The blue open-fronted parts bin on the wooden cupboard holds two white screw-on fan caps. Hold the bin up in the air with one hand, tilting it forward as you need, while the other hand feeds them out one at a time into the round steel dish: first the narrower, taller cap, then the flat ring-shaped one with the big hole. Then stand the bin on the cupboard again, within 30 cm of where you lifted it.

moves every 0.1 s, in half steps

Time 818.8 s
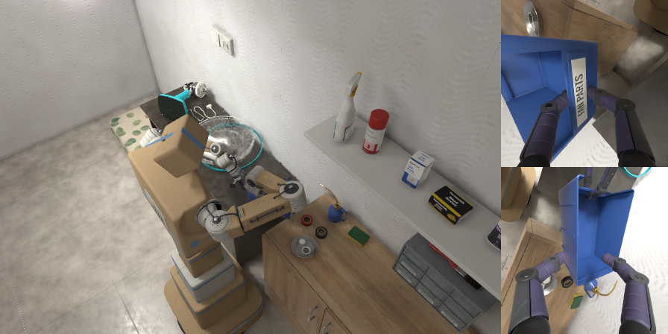C549 R503865527522586546536449578055t500464646i500536647e525785463 L485900559559576472431565531000t500510645i500494646e394846603

hold
hold
R499516504t500505500i500495500
R502538511501500498500 Li500541465
R504560512t500505500i500495500
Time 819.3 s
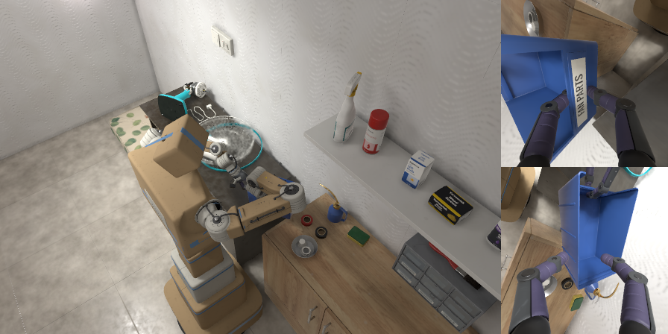C549 R503868527522586546536449578051t500467646i500534647e525789464 L485900559559576472431565531000t500510645i500494646e394846603

R503574510t500505500i500495500
R501576506t500505500i500495500e501568496
R500570500t500505500i500495500e499560492
R498556496503500500500t500505500i500495500e499548487
R498536496t500505500i500495500
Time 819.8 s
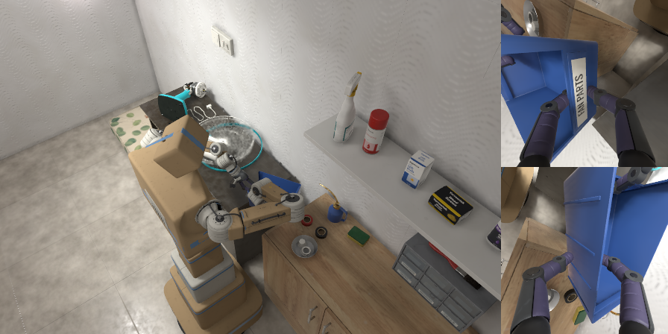C549 R504888530522586546536449578034t500475646i500526647e525805463 L485900559559576472431565531000t500510645i500494646e394847604

R497518498t500505500i500495500
Rt500505500i500495500
Rt500505500i500495500
Rt500505500i500495500
Rt500505500i500495500
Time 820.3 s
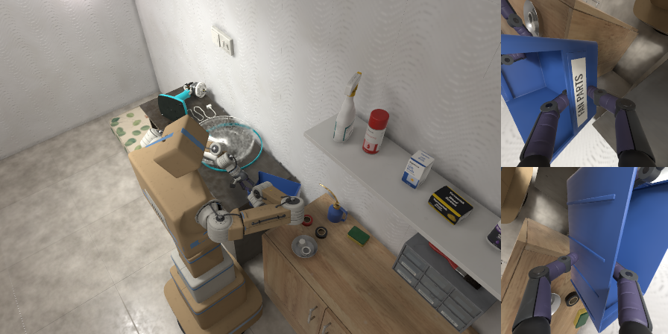C549 R504891530522586547536448578019t500483646i500518647e525807463 L485900559559576472431565531000t500510645i500494646e394846604

Rt500505500i500495500
Rt500505500i500495500
Rt500505500i500495500
Rt500505500i500495500
Rt500505500i500495500
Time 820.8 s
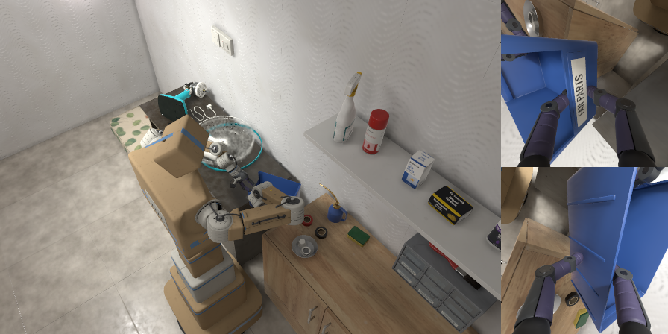C549 R504891530522586547536448578005t500490646i500512647e525807462 L485900559559576472431565531000t500510645i500494646e394846604

Rt500501500i500494500
R498498499t500510495i500485493
Rt500521488i500471482 Lt500483492i500533475
Rt500529481i500462471 Lt500494498i500513494
Rt500527482i500463472 Lt500501500i500499500
Rt500527483i500462472 Lt500503500i500497500
